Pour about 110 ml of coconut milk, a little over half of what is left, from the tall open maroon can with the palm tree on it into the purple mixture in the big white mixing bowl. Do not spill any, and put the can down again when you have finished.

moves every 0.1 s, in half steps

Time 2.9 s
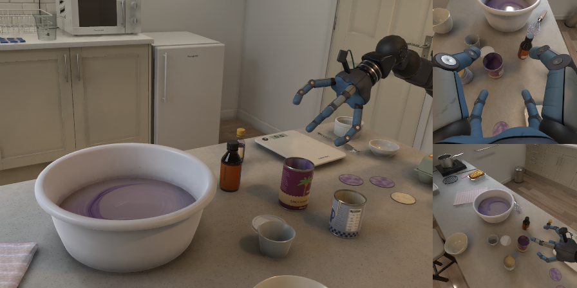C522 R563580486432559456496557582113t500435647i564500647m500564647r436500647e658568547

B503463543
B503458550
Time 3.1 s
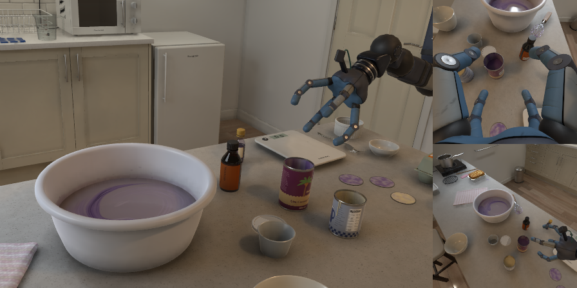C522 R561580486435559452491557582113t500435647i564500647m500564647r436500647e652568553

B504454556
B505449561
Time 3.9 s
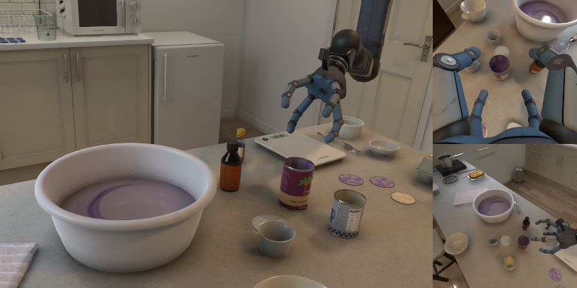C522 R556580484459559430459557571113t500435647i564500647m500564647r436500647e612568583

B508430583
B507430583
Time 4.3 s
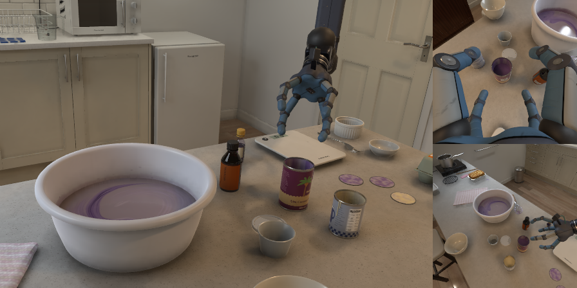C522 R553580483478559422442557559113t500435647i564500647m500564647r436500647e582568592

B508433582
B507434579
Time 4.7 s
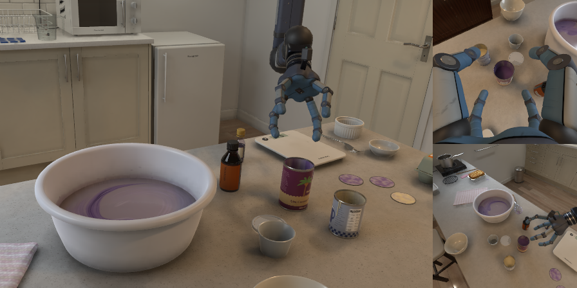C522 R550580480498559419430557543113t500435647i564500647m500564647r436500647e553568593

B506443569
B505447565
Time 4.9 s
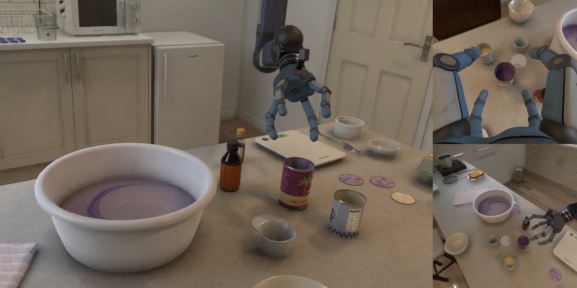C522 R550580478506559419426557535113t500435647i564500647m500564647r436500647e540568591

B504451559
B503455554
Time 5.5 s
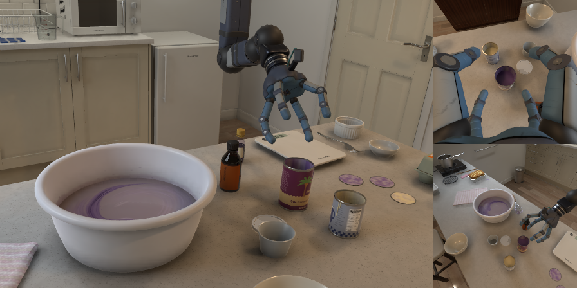C522 R549580475524559423420557518113t500435647i564500647m500564647r436500647e515568583

B501483520
B501489513
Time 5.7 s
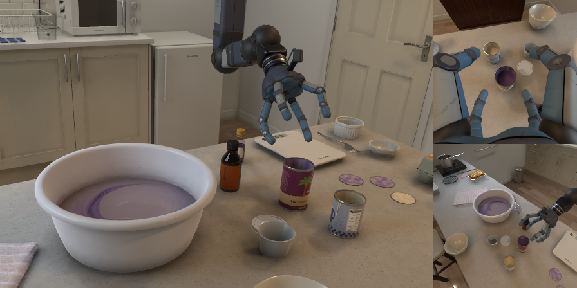C522 R549580475527559423419557516113t500435647i564500647m500564647r436500647e511568581

B500496506
hold
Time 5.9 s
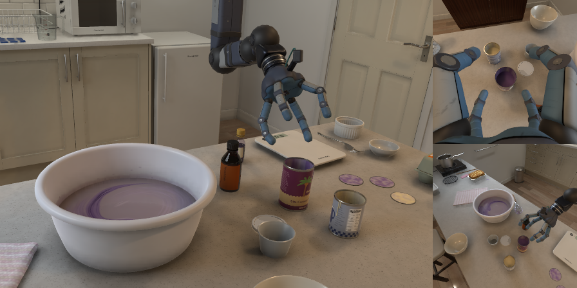C522 R549580474527559424419557515113t500435647i564500647m500564647r436500647e510568581

hold
hold
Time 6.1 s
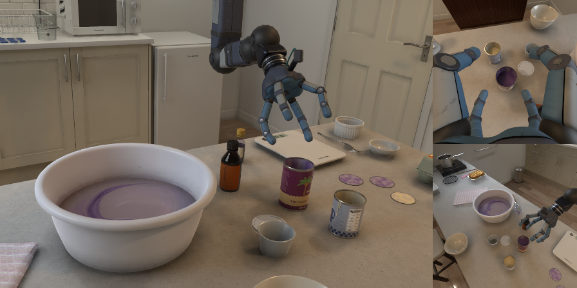C522 R549580475527559424419557515113t500435647i564500647m500564647r436500647e510568581

hold
R500506498504500501500t500501500
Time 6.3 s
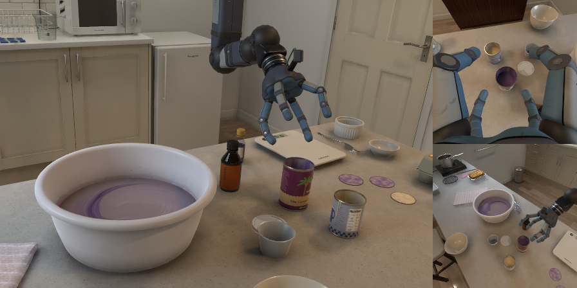C522 R549581475527559424419557515113t500435647i564500647m500564647r436500647e510568581

R501512496510500504500t500504500i497500500m500497500r503500500
R501524492517500505500t500509500i490500500m500490500r510500500
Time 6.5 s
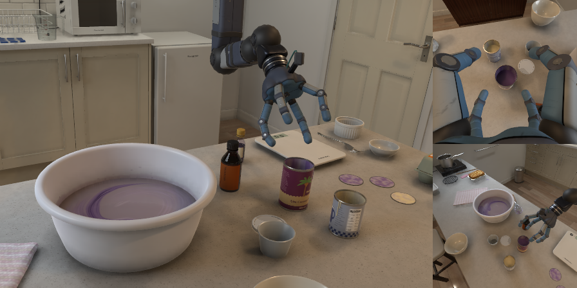C522 R549582474527563427418555517109t500438647i563500647m500563647r437500647e511568579

R504536489525500508500t500503500i498500500m500498500r502500500
R503542484531502511500t500502500i497500500m500497500r503500500
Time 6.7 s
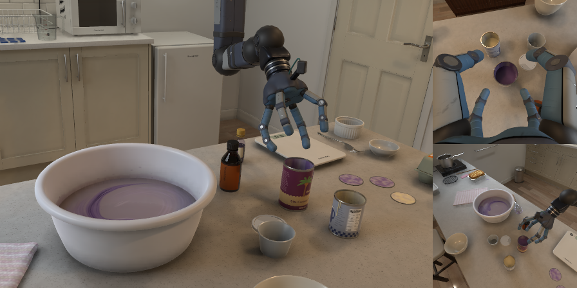C522 R549587473524571433416550523101t500441647i559500647m500559647r441500647e513568574

R504544487532500512500i497500500m500497500r503500500
R502546486532500512500t500501500
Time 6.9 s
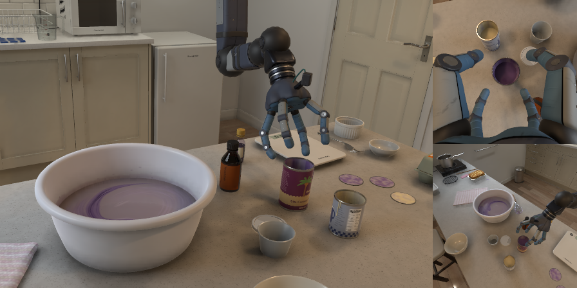C522 R550592472521579443414543529101t500441647i558500647m500558647r442500647e515567568

R500544486531500511500t500503500i496500500m500496500r504500500
R502538486525502508500t500504500i496500500m500496500r504500500
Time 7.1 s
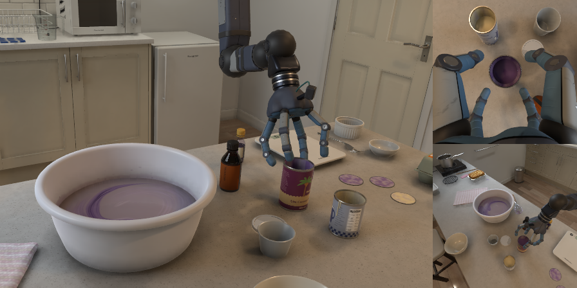C522 R550597470517586451413536533097t500443647i556500647m500556647r444500647e517566562

R502536488521502508500t500504500i496500500m500496500r504500500
R502534490515500505500t500505500i495500500m500495500r505500500
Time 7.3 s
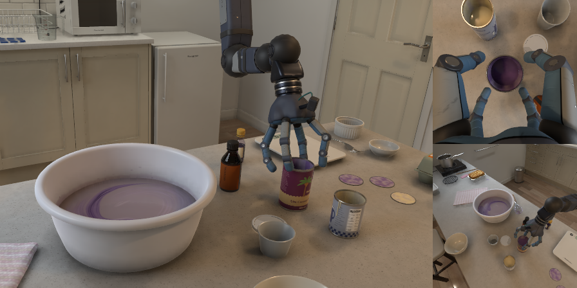C522 R550601469515589458412532536092t500445647i553500647m500553647r447500647e519565557

R504526490510500504500t500505500i495500500m500495500r505500500
R505518495508500503500t500505500
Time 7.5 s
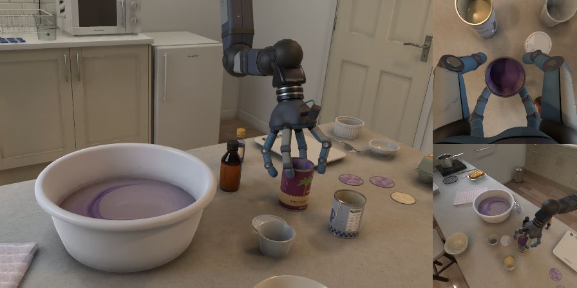C522 R550604468514591461412530537086t500448647i551500647m500551647r449500647e520564555

R501510494t500502500i497500499m500497499r503500499
R500506498t500507499i490500498m500490498r510500498
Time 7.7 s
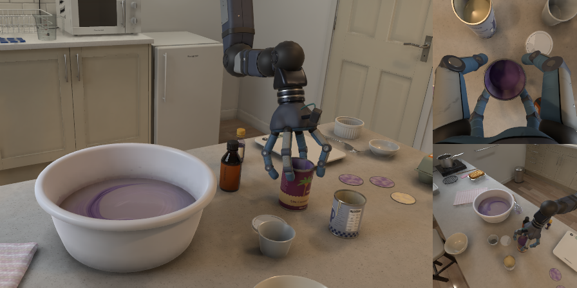C522 R550605468513591462412529537083t500450647i549500647m500549647r451500647e520563553

R500502500500500500500t500501500i499500500m500499500r501500500
Rt500501500
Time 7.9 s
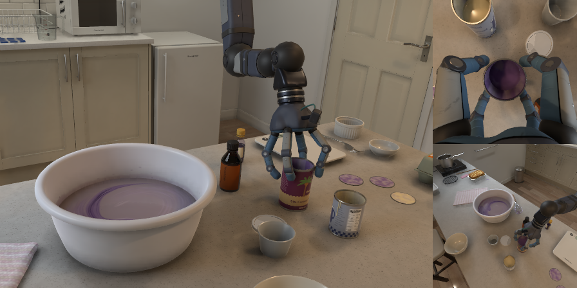C522 R550605468513591462412529537076t500453646i545500646m500545646r455500646e520563553

Rt500501501i500500501m500500501r500500501
Rt500505500i495500500m500495500r505500500
Ri495500500m500495500r505500500
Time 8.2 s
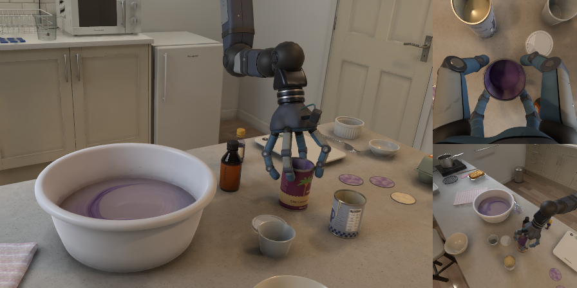C522 R550605468514591462412529537075t500454647i545500647m500545647r455500647e520563553

Rt500505500i495500500m500495500r505500500
Rt500505500i495500500m500495500r505500500
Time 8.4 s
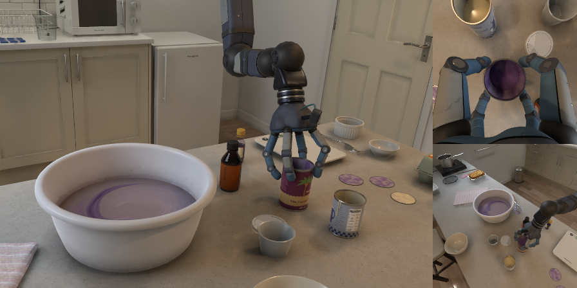C522 R550605468514591462412529537068t500458647i542500647m500542647r458500647e520563553

Rt500505500i495500500m500495500r505500500
Rt500499500i499500500m500499500r505500500
Rt500503499i495500499m500495499r505500499
Rt500509497i487500496m500487496r512500496
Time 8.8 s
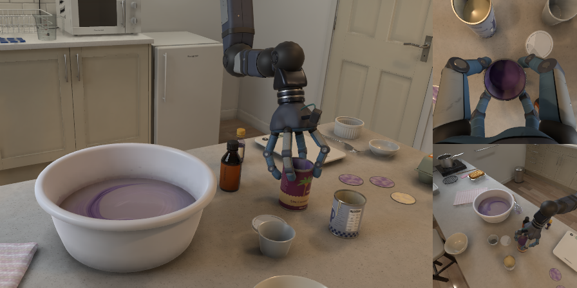C522 R550605468514591462412529537066t500458647i541500647m500540647r460500647e520563553

Rt500515496i480500494m500480494r519500494
Ri480500494m500480494r519500494
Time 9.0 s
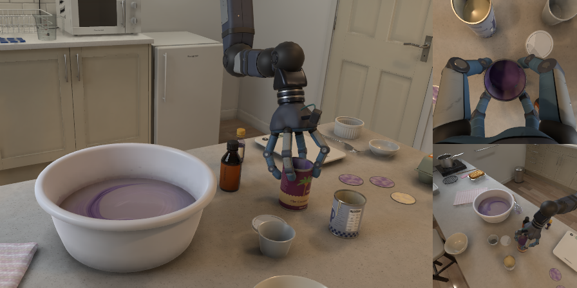C522 R550605468513591462412529537063t500460646i539500646m500539646r461500646e520563553

hold
hold
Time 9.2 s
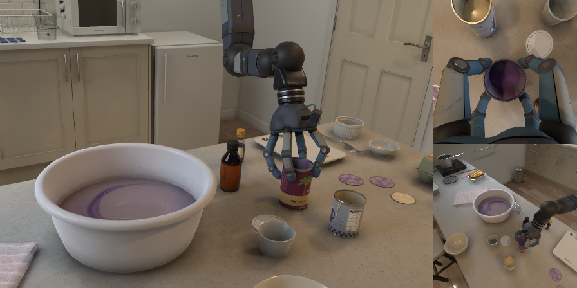C522 R550605468513591462412529537063t500460646i539500646m500539646r461500646e520563553

R500494500
R500486500500500500500
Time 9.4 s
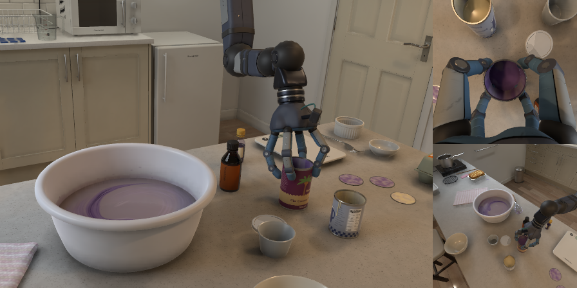C522 R550604468513591462412528537063t500460646i539500646m500539646r461500646e520563553

R500466498502500500500
R500446498
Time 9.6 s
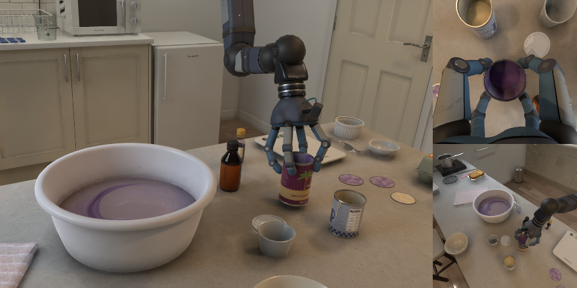C522 R550600468513592463412528537063t500460646i539500646m500539646r461500646e520563552

R495428495498502500500
R485422493494504499500
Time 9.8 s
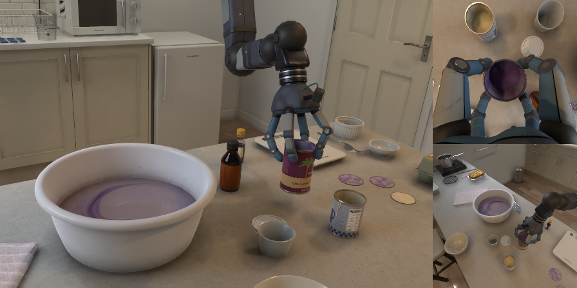C522 R549592467513591461412529538063t500460646i539500646m500539646r461500646e521562550

R472424487492508497500
R464434484492510497500
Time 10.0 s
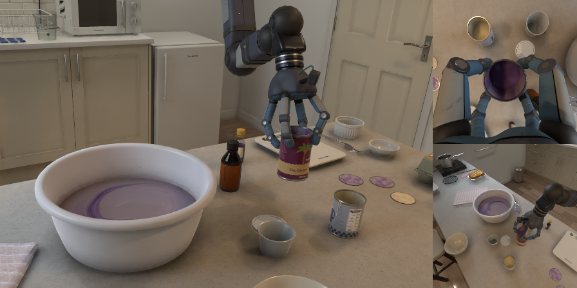C522 R546584466513590458414531540063t500460646i539500646m500539646r461500646e521561548

R470452485494508499500
R481472491496504499500
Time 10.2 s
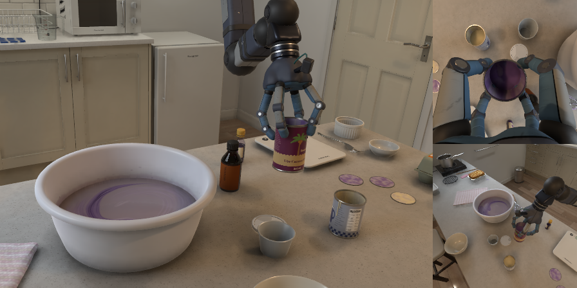C522 R543580464513589456415532541063t500460646i539500646m500539646r461500646e520561546

R493488495
hold
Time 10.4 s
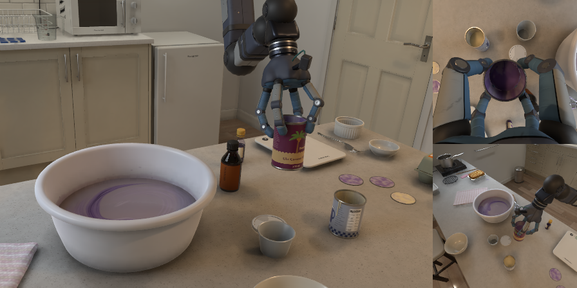C522 R543579464513589455415533541063t500460646i539500646m500539646r461500646e520560546

hold
hold
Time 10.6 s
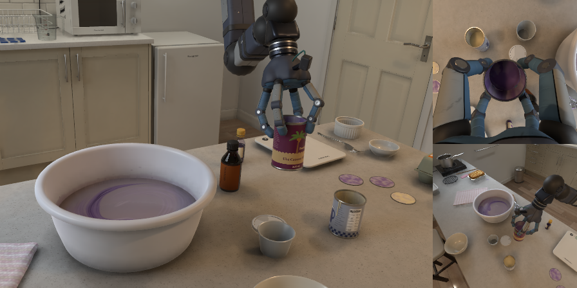C522 R543579464513589455415533541063t500460646i539500646m500539646r461500646e520560546

Rt500514496i480500494m500480494r520500494
hold
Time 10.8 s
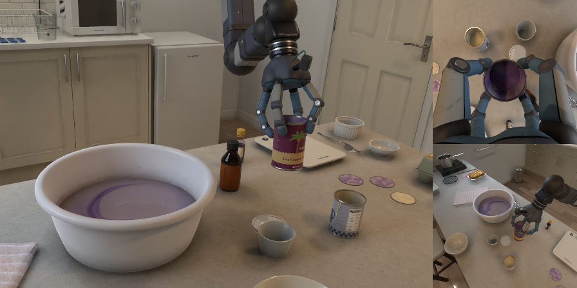C522 R543579464513589455415533541063t500460646i539500646m499539646r461500646e520560546

R496496499498502500500
R493492495
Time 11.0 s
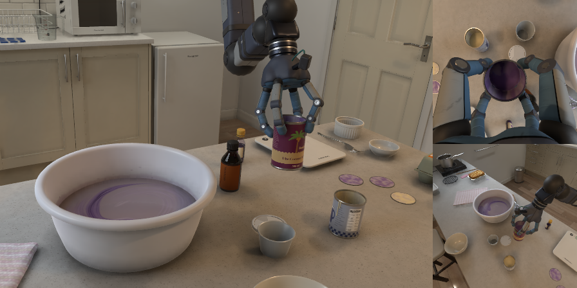C522 R542578464512588455415533542063t500461646i539501646m499539646r461500646e520560546

R482484485498504500500
R467472470494510499500
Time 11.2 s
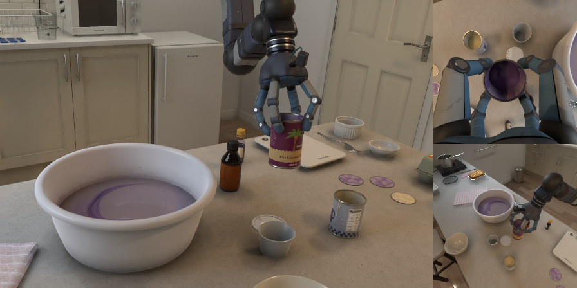C522 R540576461512588454416534543063t500461646i539501646m499539646r461500646e520560545

R448464459492514499500
R434460448490518498500
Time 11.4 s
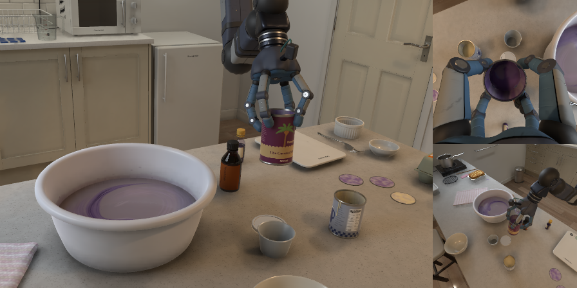C522 R535573458510587451418535546063t500461646i539501646m499539646r461500646e518559542

R422462444488520498500
R414470445488520500500
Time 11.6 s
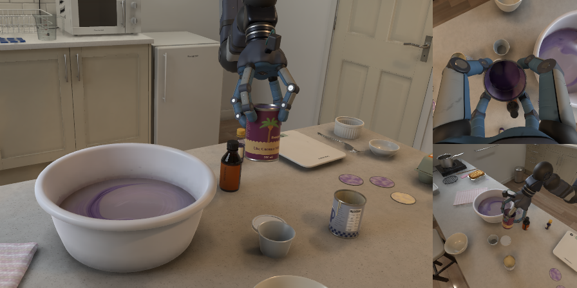C522 R525569450506584446423539551063t500461646i539501646m499539646r461500646e516557538

R410480446490520500500
R407486449490520500500
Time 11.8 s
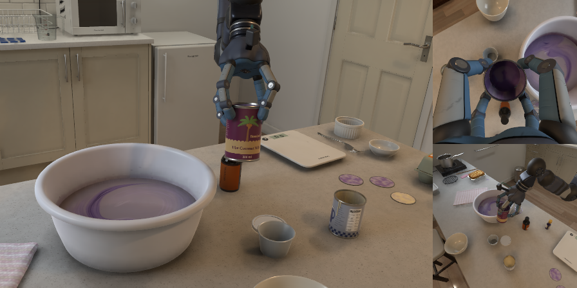C522 R515567444502582443427541556063t500461646i539501646m499539646r461500646e513555535

R404492455492520501500
R401496461496522501500
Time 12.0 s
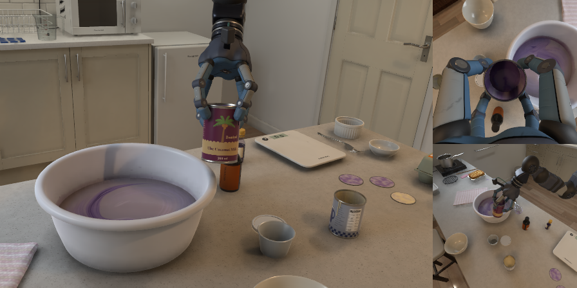C522 R504566439498581441432542560063t500461646i539501646m499539646r461500646e509554532

R397498464498522500500
R396500468498520500500
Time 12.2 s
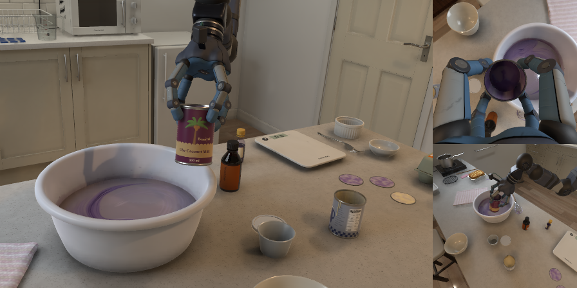C522 R492566435493580441437542565063t500461646i539501646m499539646r461500646e505551530

R397498472498518502500
R397498476498518502500
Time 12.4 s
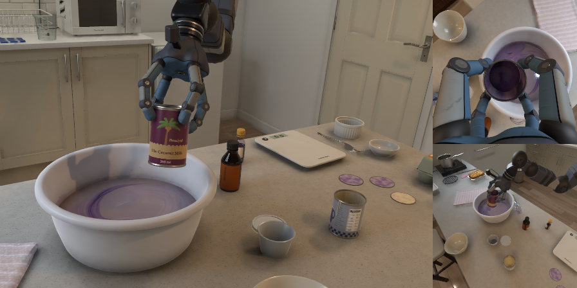C522 R481566432489580441441542569063t500461646i539501646m499539646r461500646e501549527

R404500479496518501500
R420502480489514502500
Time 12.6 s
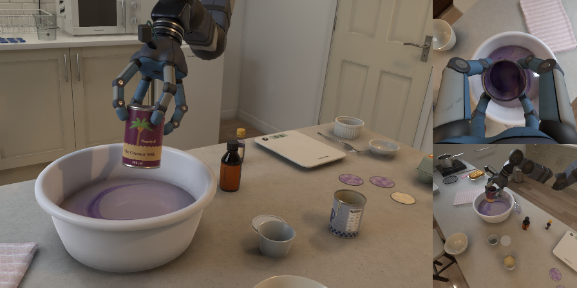C522 R472566430485579441446544572063t500461646i539501646m499539646r461500646e498547525

R443506478483510505500
R466512476476504508500
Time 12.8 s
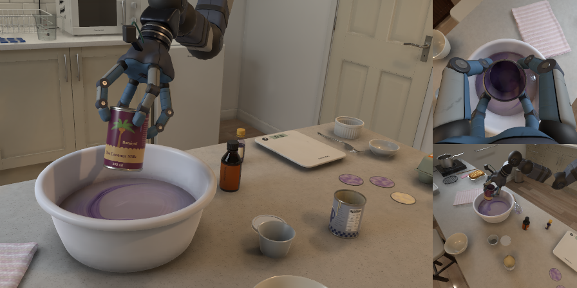C522 R466567427481574436447547570063t500461646i539501646m499539646r461500646e495547526

R482514477470502509500
R492516476468500509500
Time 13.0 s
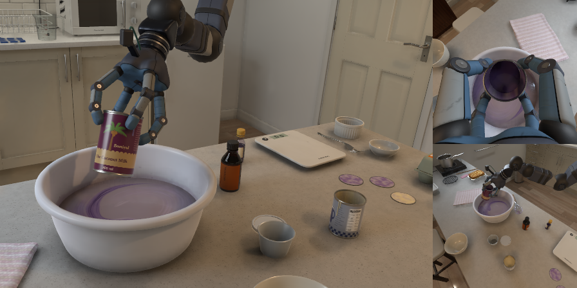C522 R464569424478566428446553565063t500461646i539501646m499539646r461500646e495549529

R496516479470500509500
R497514483472500507500
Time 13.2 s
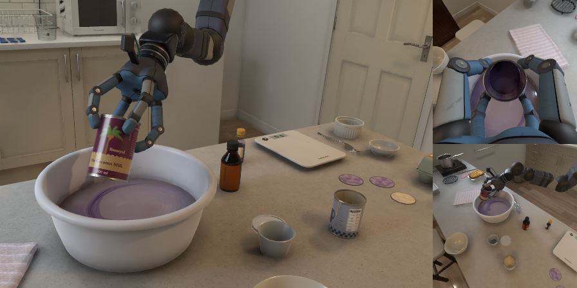C522 R463570422477557422444558559063t500461646i539501646m499539646r461500646e496552532

R500512488479500506500
R499506494487500504500
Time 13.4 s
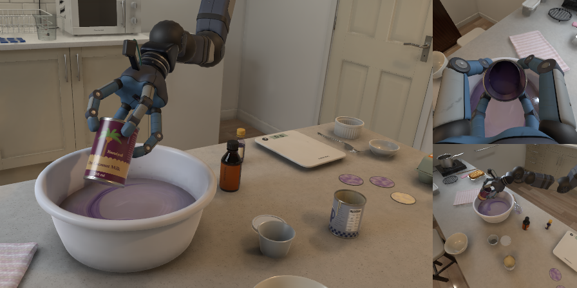C522 R463571421476552418443561555063t500461646i539501646m499539646r461500646e497554534

R501502496
R500500498498500502500
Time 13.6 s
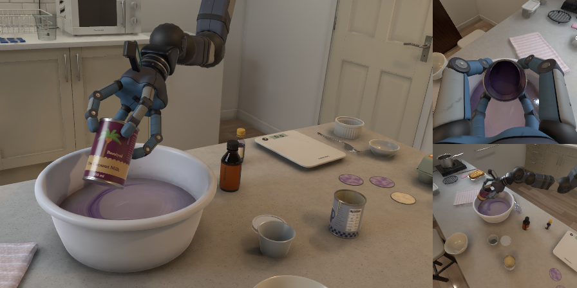C522 R463571420475551417443561555063t500461646i539501646m499539646r461500646e497554535

hold
hold
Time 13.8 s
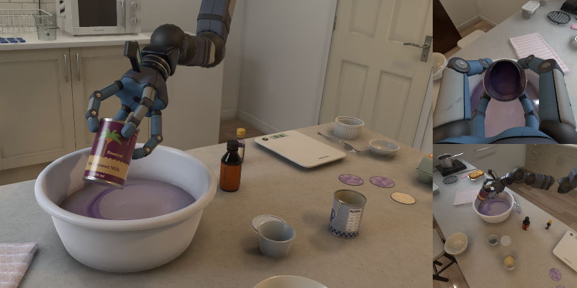C522 R463571420475550417442561554063t500461646i539501646m499539646r461500646e497554535

hold
hold
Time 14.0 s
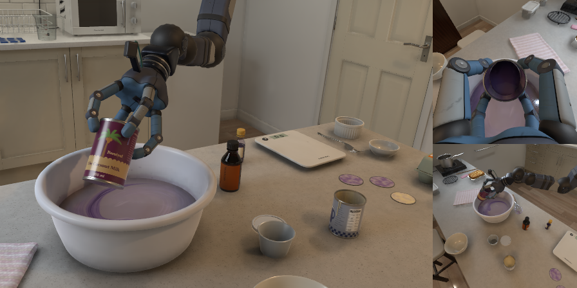C522 R463571420475550417442561554063t500461646i539501646m499539646r461500646e497554535

hold
hold
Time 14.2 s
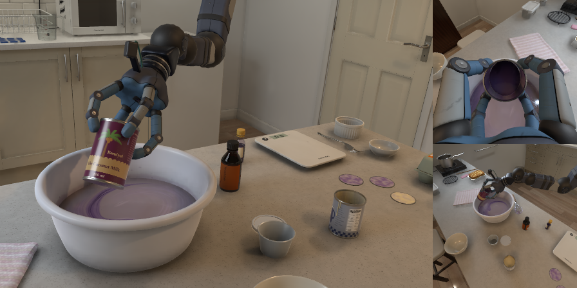C522 R463571420475550417442561554063t500461646i539501646m499539646r461500646e497554535

hold
hold
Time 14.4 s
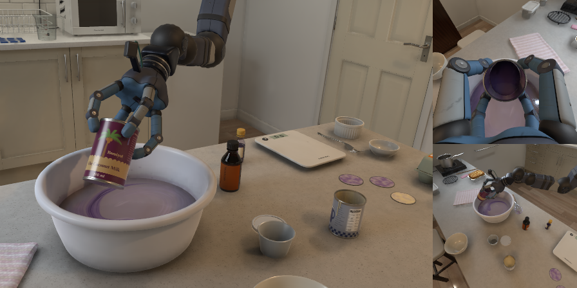C522 R463571420475550417442561554063t500461646i539501646m499539646r461500646e497554535

hold
hold
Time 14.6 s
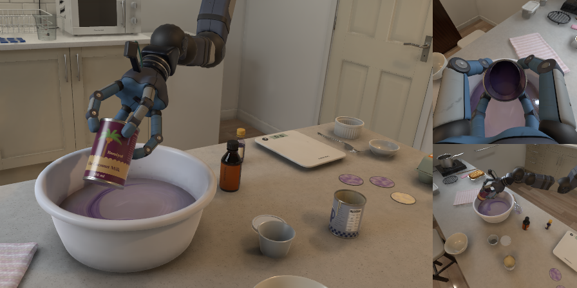C522 R463571420475550417442561554063t500461646i539501646m499539646r461500646e497554535

R500500500498500502500
R500500500494500501500
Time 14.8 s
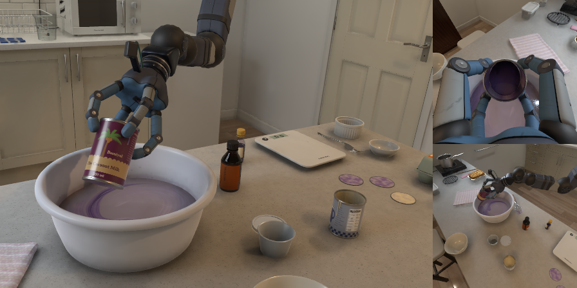C522 R463571420475549417442561554063t500461646i539501646m499539646r461500646e497554535

R500504498487500502500
R498506498483500505500
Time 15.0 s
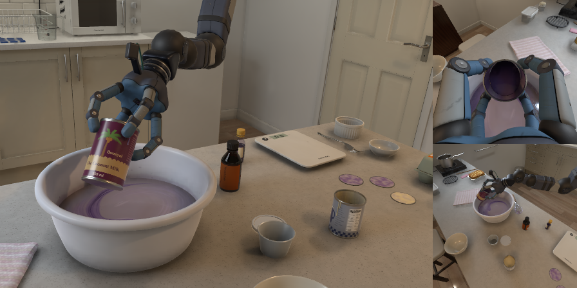C522 R463572420474545414442564550063t500461646i539501646m499539646r461500646e498555536

R498510498481500507500
R499508496479500506500
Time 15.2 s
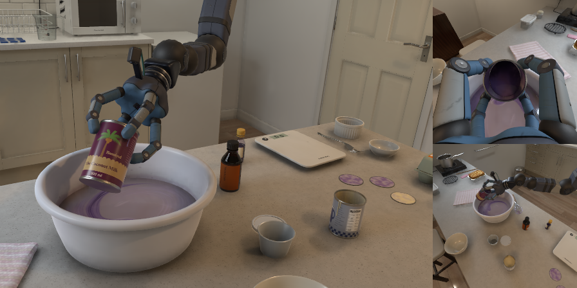C522 R463573419473538411440566546063t500461646i539501646m499539646r461500646e498556539

R498508498479500506500
R498504498481500507500
